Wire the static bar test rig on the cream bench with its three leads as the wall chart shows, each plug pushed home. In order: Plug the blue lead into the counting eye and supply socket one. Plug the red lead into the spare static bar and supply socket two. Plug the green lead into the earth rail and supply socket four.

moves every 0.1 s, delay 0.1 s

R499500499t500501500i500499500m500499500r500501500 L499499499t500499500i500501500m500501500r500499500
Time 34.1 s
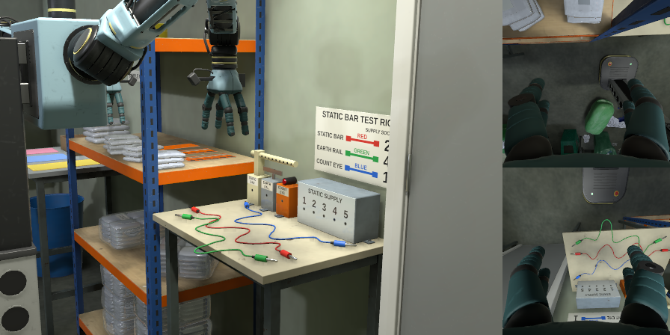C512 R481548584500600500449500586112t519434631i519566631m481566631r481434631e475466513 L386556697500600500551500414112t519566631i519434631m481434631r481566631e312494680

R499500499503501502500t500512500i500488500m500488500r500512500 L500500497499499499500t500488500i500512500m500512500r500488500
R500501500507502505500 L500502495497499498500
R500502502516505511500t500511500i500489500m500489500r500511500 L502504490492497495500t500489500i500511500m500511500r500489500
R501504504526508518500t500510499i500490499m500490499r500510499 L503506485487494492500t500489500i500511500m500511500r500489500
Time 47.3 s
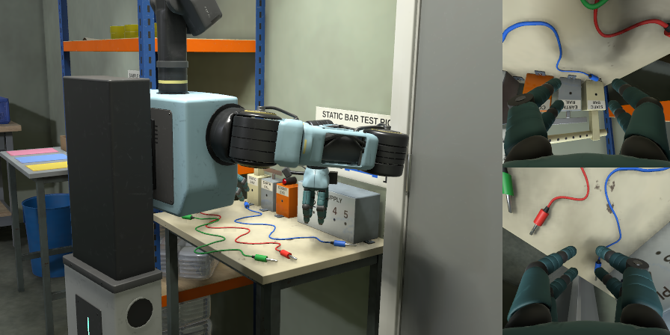C512 R540610610499600505526495596026t519479631i519521631m481521631r481479631e563554534 L484611686536571560416496555070t519543631i519457631m481457631r481543631e386558656

R513515504 L511501519473464516500
R513515504 L508502519467467514500
R512515504 L505505521463470510500
R510514504 L503511524462473502500
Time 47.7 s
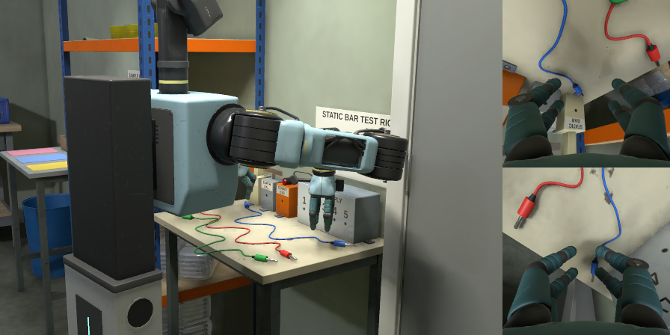C512 R544615612499600506525495597026t519479631i519521631m481521631r481479631e562556534 L486613693500591541402491519070t519543631i519457631m481457631r481543631e408569660

R509513504 L502517527464476495500
R506510503 L500519524472481492500
R504507502 L499516518481487492500
L499510510490492495500
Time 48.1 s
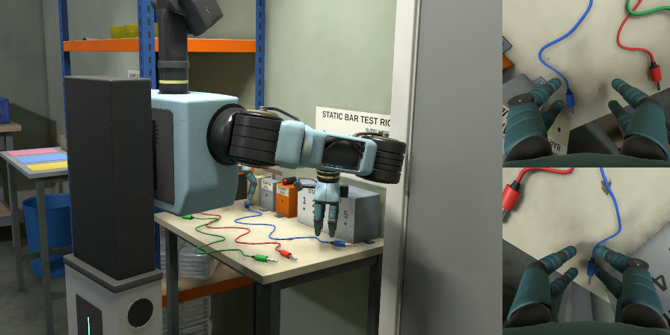C512 R547620613499600506525495597026t519479631i519521631m481521631r481479631e562558535 L487618701497600502400497495070t519543631i519457631m481457631r481543631e421570661

hold
L499501500
hold
hold
hold
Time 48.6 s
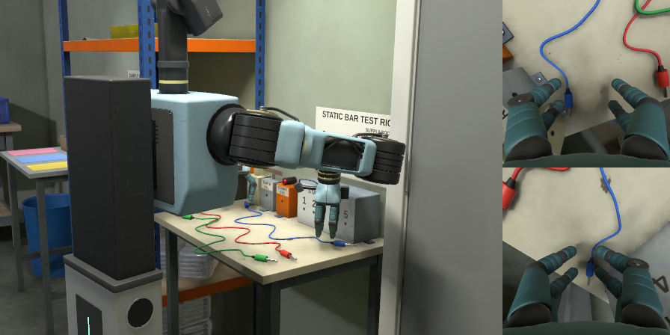C512 R548620614499600506525494597026t519479631i519521631m481521631r481479631e561558535 L487620702500600496400500491070t519543631i519457631m481457631r481543631e423571661

hold
R499499499 L498499500
R498499499
hold
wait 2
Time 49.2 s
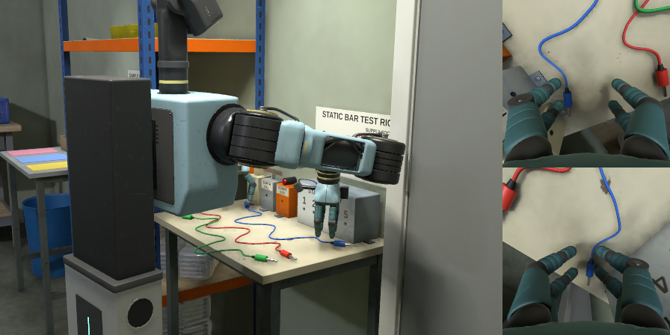C512 R547620614499600506525494597026t519479631i519521631m481521631r481479631e561558535 L486621703500600496400500491070t519543631i519457631m481457631r481543631e423571661

R502503497499500501500t500495500i500506500m500506500r500494500 L501502499500503500500
R503506496497500501500t500488500i500512500m500512500r500488500 L503506500500505500500
R505511495496500502500 L505510501500507499500
R505514495496500502500 L505513501501507499500
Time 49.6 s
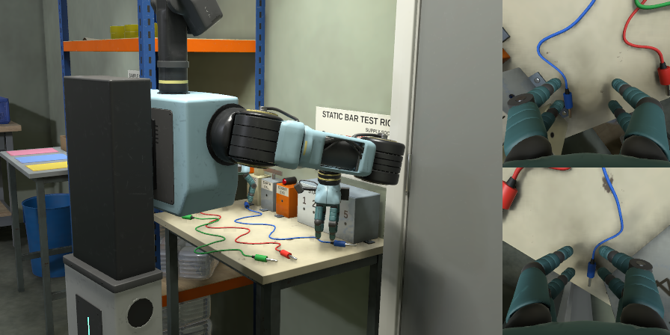C512 R548621613499600504525496597040t519472631i519528631m481528631r481472631e561559535 L487622703500600496400500494070t519543631i519457631m481457631r481543631e424571661

R504515496 L503513500
R502513497e498502503 L501512499
R500511497499500500500 L500510499500501500500
R500508498 L500508499
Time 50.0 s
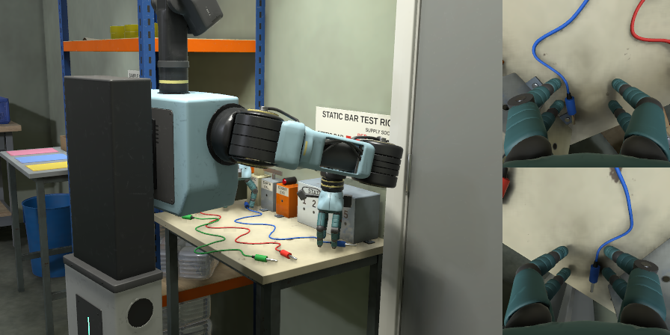C512 R549626612497600501525500597049t519467631i519532631m481532631r481468631e561560536 L488626704500600497400500499070t519543631i519457631m481457631r481543631e425572660

R500506498 L500505499
R500504499 L500503499
hold
hold
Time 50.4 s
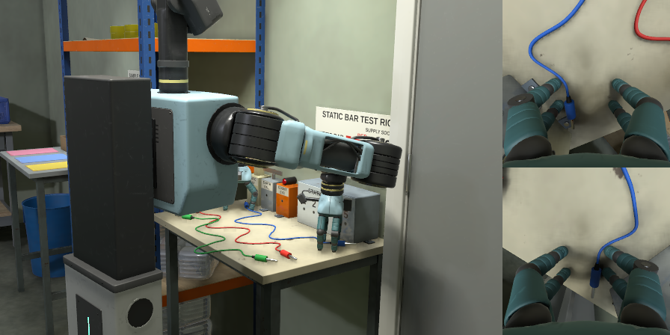C512 R549628612497600500525500597049t519467631i519533631m481532631r481467631e560561537 L488628704500600496400500499070t519543631i519457631m481457631r481543631e426572660

Rm500501500
hold
hold
R499499499t500505500i500495500m500495500r500505500 Lt500495500i500505500m500505500r500495500
hold
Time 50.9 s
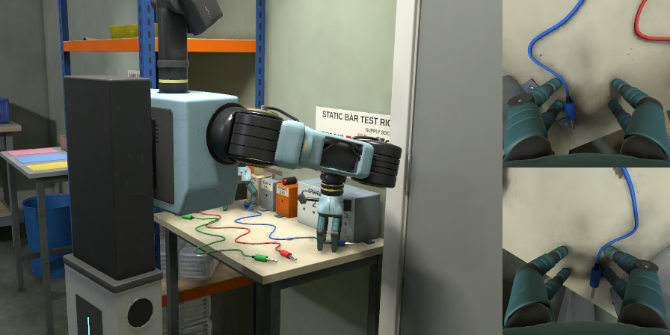C512 R549628612497600500525500597049t519467631i519533631m481532631r481467631e560561537 L488628704500600496400500499070t519543631i519457631m481457631r481543631e426572660

R500498499t500505500i500495500r500505500 Lt500495500m500505500
Rt500505500i500495500m500495500r500505500 Lt500495500i500505500m500505500r500495500
Rt500506500i500495500m500495500r500505500 Lt500495500i500505500m500505500r500495500
Rt500506500i500494500m500495500r500505500 Lt500495500i500505500m500505500r500495500
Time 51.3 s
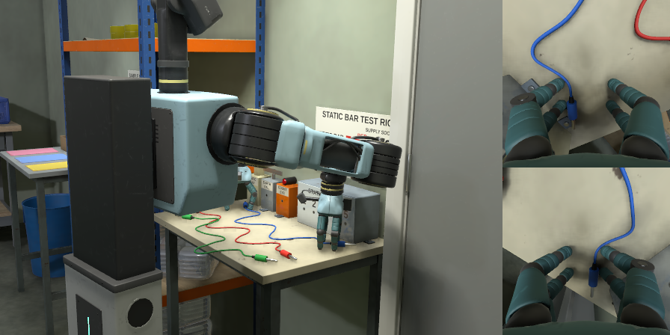C512 R549628612497600500525500597037t519474631i519527631m481527631r481473631e560561537 L488628704500600496400500499058t519537631i519463631m481462631r481538631e426572660

R499500499t500506500i500494500m500495500r500506500 Lt500495500i500505500m500505500r500495500
R499501499t500506500i500494500m500495500r500505500 Lt500495500i500505500m500505500r500495500
Rt500506500i500494500m500495500r500505500 Lt500495500i500505500m500505500r500495500
Rt500506500i500494500m500495500r500506500 Lt500495500i500505500m500505500r500495500
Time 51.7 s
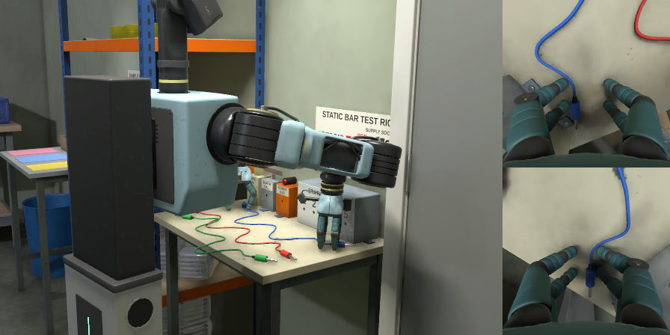C512 R549628612497600500525500597023t519481631i519520631m481522631r481479631e560561537 L488628704500600496400500499046t519531631i519468631m481467631r481534631e426572660

Rt500506500i500494500m500495500r500505500 Lt500495500i500505500m500505500r500495500
R500501499t500506500i500494500m500495500r500505500 Lt500495500i500505500m500505500r500495500
Rt500506500i500494500m500495500r500506500 Lt500495500i500505500m500505500r500495500
Rt500506500i500494500m500495500 Lt500495500i500506500m500505500r500495500
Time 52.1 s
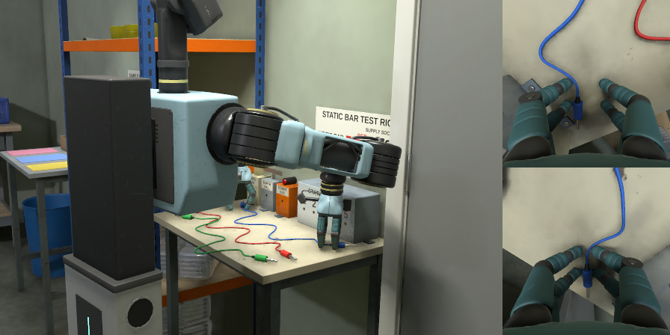C512 R549628612497600500525500597009t519489631i519514631m481517631r481485631e560561537 L488628704500600497400500499035t519525631i519473631m481471631r481530631e426572660

Rt500506500i500494500m500495500r500506500 L500501498t500495500i500506500m500506500r500495500
Rt500506500i500494500m500500499r500501500 Lt500495500i500506500m500506500r500495500
Rt500506499i500494499m500500499 Lt500495500i500506500m500506500r500495500
Rt500506499i500493499 Lt500495500i500506500m500506500r500495500
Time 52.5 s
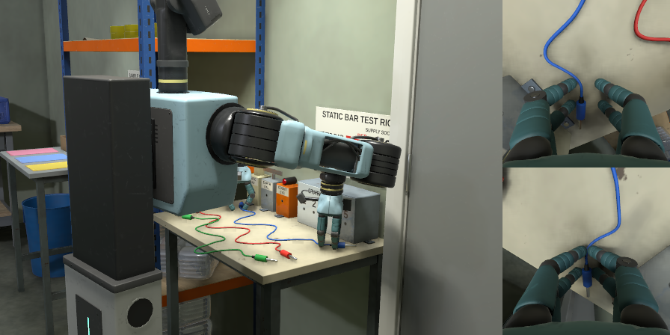C512 R549628612497600500525500597000t519494632i519510632m481516632r481486632e560561537 L488628703500600497400500499022t519519631i519480631m481477631r481526631e426572660

Ri500492499 L500502499t500495500i500506500m500506500r500495500
Rt500509496i500487494m500489497r500512496 Lt500495500i500506500m500506500r500494500
Rt500522487i500468480m500470485r500531483 Lt500495500i500506500m500506500
R500501498t500532475i500455461m500457468r500544466 Lt500495500i500506500m500506500r500494500
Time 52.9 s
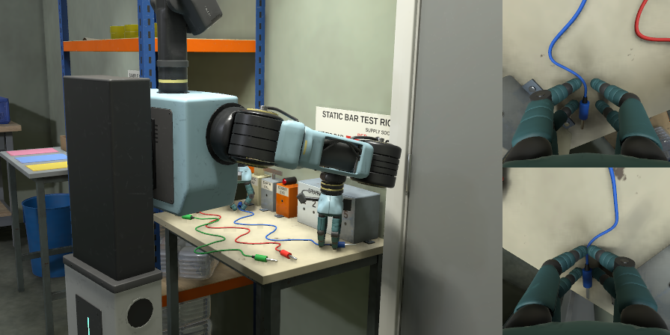C512 R549628612497600501525500597000t518495633i519509633m481515631r481488631e560561537 L488628703500600497400500499010t519512631i519486631m481481631r481522631e426572660

R500496499t500534473i500454456m500454463r500545461 Lt500495500i500506500m500506500r500494500
R500489499501499500500i500455457 Lt500494500i500506500m500506500r500494500
R498479501502495500500t500531476 L498503499t500494500i500506500m500506500r500494500
R494471504504490501500 Lt500493499i500507499m500507499r500494500
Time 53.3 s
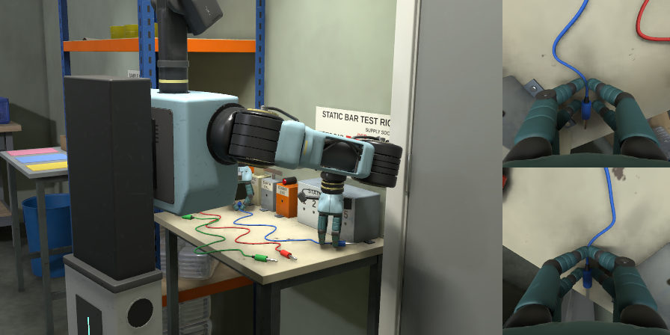C512 R549626612497600501525500597000t518498630i519507632m481514631r481489631e560560536 L489628703501600497400501500001t519508632i519491632m481485632r481516631e426572660

R488469509506487501500 Lt500493499i500509499m500502499r500499500
R482472515507484501500 Lt500490495i500515493m500513495r500488495
R477480520508483501500 Lt500477486i500534478m500532482r500470483
R473487524508482501500 L498502499t500467475i500546459m500545465r500456466
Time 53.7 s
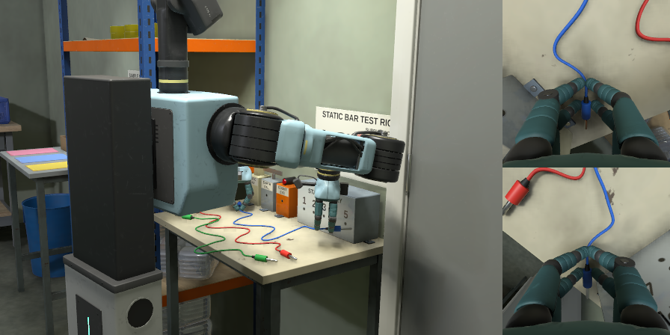C512 R545617616495600507510493599000t519498630i519507632m481514631r481489631e561557536 L488628703501600497400501499000t518506633i519491633m481486632r481514631e426572660

R471493525508482501500 L498495499t500465472i500548454m500547460r500454461
R470496525508483501500e491501518 L498485498500503501500t500467474i500547455
R470498526508483502500e490502518 L501472492500513500500t500469476r500455462
R470498525509483502500e490502517 L503463483500524500500
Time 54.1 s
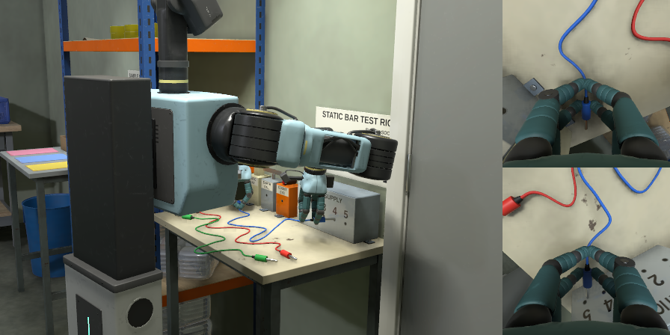C512 R536615625492599514490485598000t519498630i519507632m481514631r481489631e559557541 L488626703500600496400500501000t519502630i519493632m481488631r481512631e426572660

R470499524509482502500 L507466471500532500500
R470499524509482501500 L509473461500535500500
R471499525509482501500 L512484454500537500500
R471499526509483501500 L512491450500537501500
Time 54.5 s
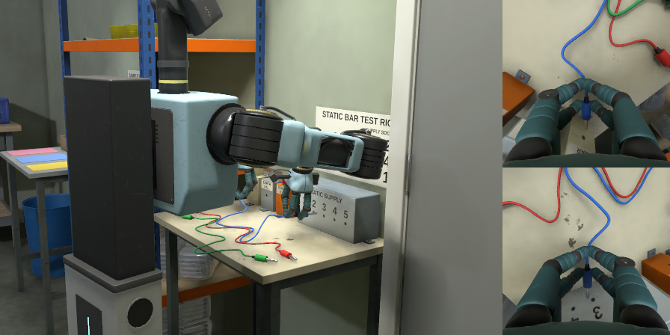C512 R526614633486597522470475592000t519498630i519507632m481514631r481489631e555558547 L490616694499600497407500536000t519502630i519493632m481488631r481512631e423570661

R473501528509483501500 L514496448500538501500
R477503528508483501500 L516498449499537500500e506502499
R487506527507485501500 L520503457499534500500
R497509524506488501500 L524507469499530500500
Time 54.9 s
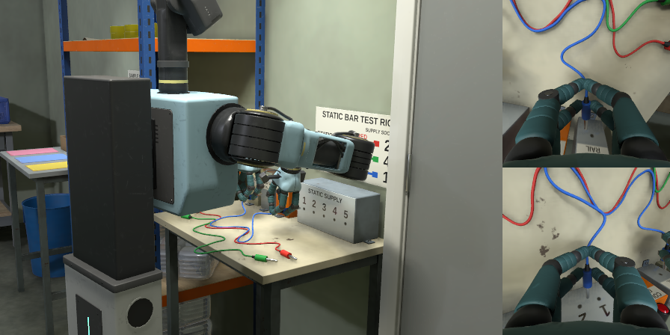C512 R517615643480594527453467582000t519498630i519507632m481514631r481489631e550560554 L495614678498600498430500571000t519502630i519493632m481488631r481512631e422571661

R504509517 L522509484499520500500
R506507510 L518508494
R505503504502499500500 L510505499
L504502500500501500500
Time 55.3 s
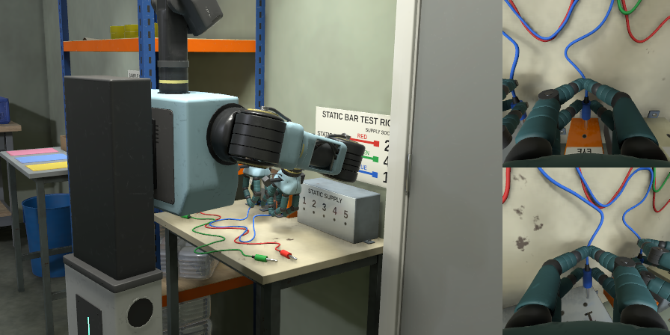C512 R518618649477593529447463576000t519498630i519507632m481514631r481489631e545562558 L502617673497600498447500585000t519502630i519493632m481488631r481512631e428572660

R501500499
hold
hold
hold
R505498500497501504500 L505498500500498501500
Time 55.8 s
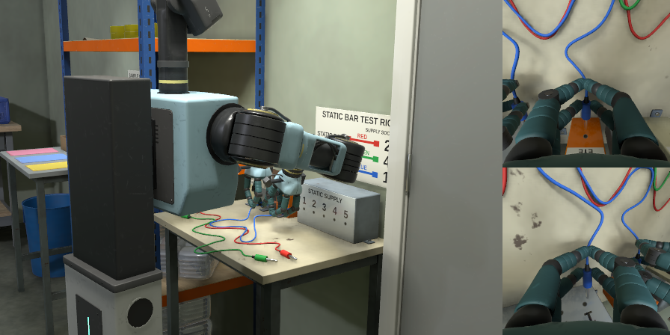C512 R518618650477593530447463576000t519498630i519507632m481514631r481489631e545562558 L502618673497600498447500585000t519502630i519493632m481488631r481512631e429572659

R509496501495501507500 L510498502499497502500
R511496502495501507500 L512498503
R510498503 L511499504499499502500
R508499504 L509499504
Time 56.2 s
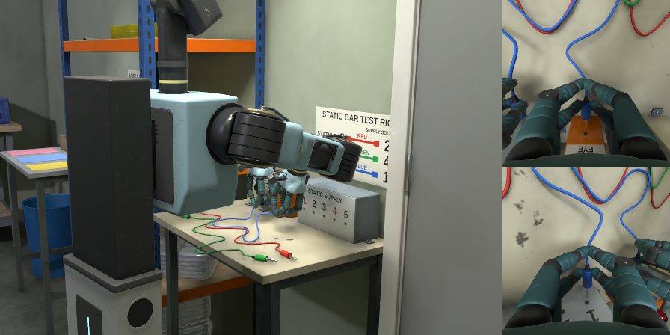C512 R520617650472593526450463578000t519498630i519507632m481514631r481489631e543562559 L505617674495600497445500584000t519502630i519493632m481488631r481512631e433571659

R507499503 L507498504
R507499503 L507499503
R508499504501500499500 L508499504501500499500
R509499504502501498500 L509499504
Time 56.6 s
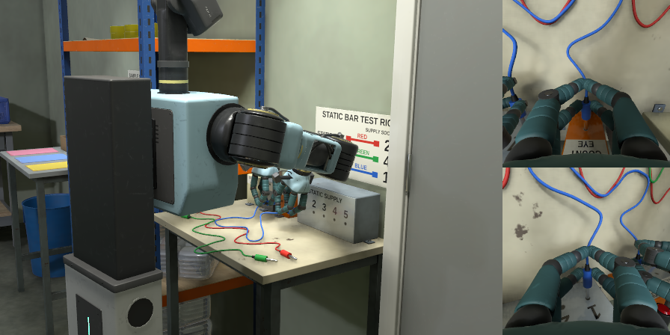C512 R523617652471592525450463579000t519498630i519507632m481514631r481489631e542562561 L508617676494600496445500584000t519502630i519493632m481488631r481512631e437570658

R509499505502501497500 L509499505501500499500
R509499505502501497500 L509499504501500499500
R510500505502501497500 L510499505
R512500506502501497500 L511500506501500499500
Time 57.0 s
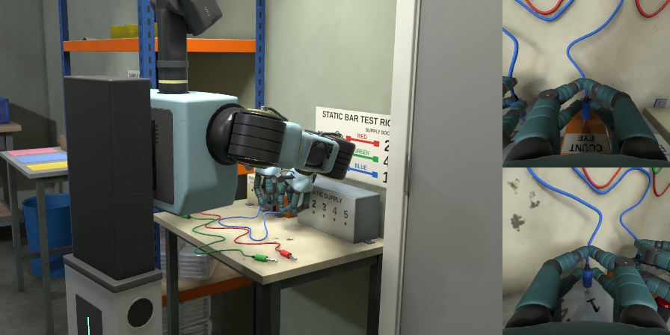C512 R525617654473593526450463578000t519498630i519507632m481514631r481489631e540561562 L510617678495600497445500584000t519502630i519493632m481488631r481512631e440570658

R512500506502501498500 L512500507
R513500507 L513499507
R515500508 L514499508
R515500508 L514500508
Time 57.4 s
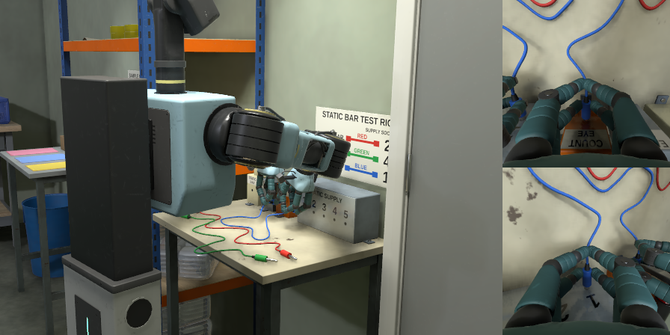C512 R527617655475593528449463578000t519499630i519507632m481513631r481489631e539561564 L512617679495600497445500584000t519502630i519493632m481488631r481512631e444569657

R512500506 L512500507501500498500
hold
hold
R508500504
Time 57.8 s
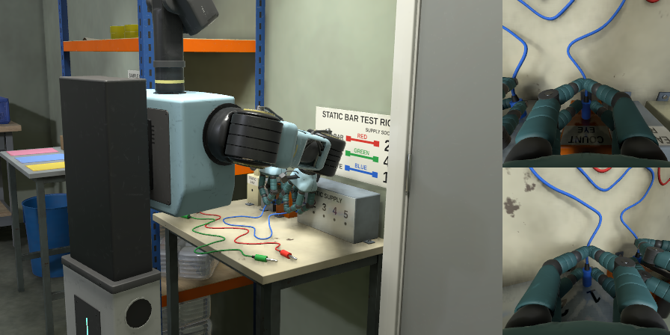C512 R529617656475593528450463578000t519499630i519507632m481513631r481489631e537560565 L514617680496600497445500584000t519502630i519493632m481488631r481512631e446568656

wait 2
Rm500456464
R506500502 L507499503
R502500500 L502499500
R500500498 L499499498
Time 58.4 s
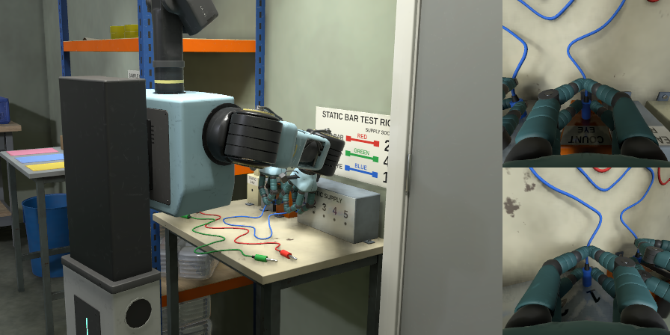C512 R529617656475593528450463578000t519499630i519507632m481513631r481489631e537560565 L514617680496600497445500584000t519502630i519493632m481488631r481512631e446568656

R498500496 L497499497
R498499496 L497499496
R498499496
hold
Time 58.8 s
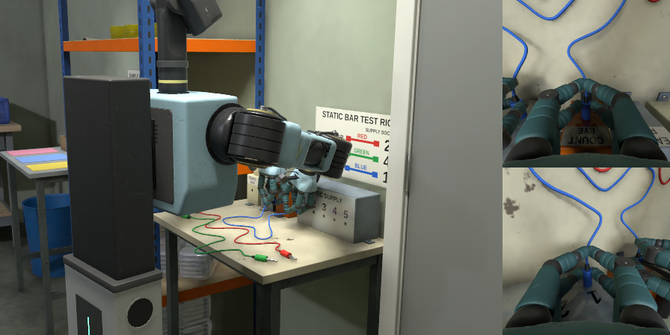C512 R529618656476593528450463578000t518499630i519507632m481514631r481489631e539561563 L513618680497600498445500584000t519502630i519493632m481488631r481512631e443569657

L498498497
hold
hold
R499498497t500527480i500458463m500459469r500541467 Lt500473480i500543461m500543466r500458467
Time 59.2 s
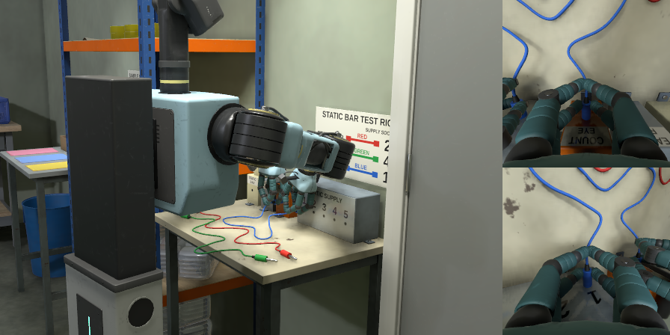C512 R529618656476593529450463578000t518499630i519507632m481514631r481489631e540561563 L513618680497600498445500584000t519502630i519493632m481488631r481512631e442569657

R499498498t500510492i500476483m500474486r500525485 L499499498t500490492i500525482m500526484r500474485
R500498498t500489500i500503497m500498498r500500498 L499499498500500501500t500511500i500497497m500501498r500499498
Rt500481501i500514499m500507500r500490500 L500499498t500519501i500486499m500491500r500508500
R500498498m500508501r500490500 L500498499t500516502m500490500r500509500
R500497497m500508500r500490500 L499496498m500491500r500509500
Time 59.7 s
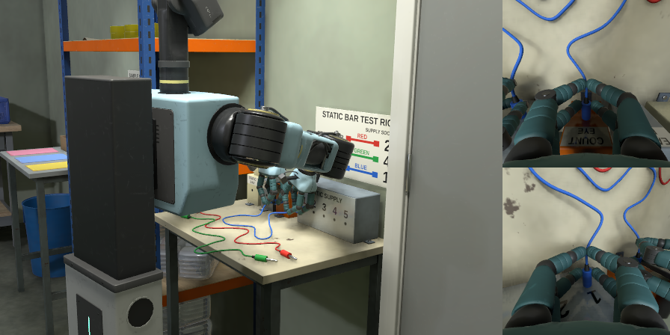C512 R529618656476593528450463578003t518490630i519509630m481516631r481486631e540561563 L513618680496600498445500584003t519511630i519491630m481485631r481515631e442569657

R499492493m500504500r500496500e507494496 L496491497m500496500r500504500
R497486487500501500500m500501500 L491485496500499500500r500501500
R495482477498508500500m500499500r500501500 L480481497500492500500m500501500r500499500
R491481466496516501500 L468480499500484500500i500499500
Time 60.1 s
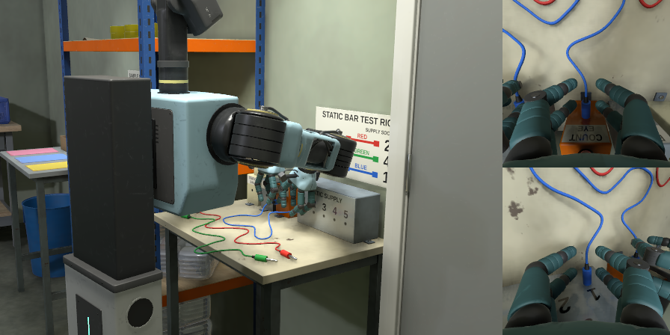C512 R529616654476593529450463578026t518479631i519521631m481522631r481478631e542560562 L512615679496600498445500584025t519521631i519480631m481478631r481522631e441568658

R490486459493524501500 L460485502500475500500
R489493456491530502500 L457493505500469500500
R489499455490534502500 L456499508500465500500
R489502456490536502500 L456503509500463500500
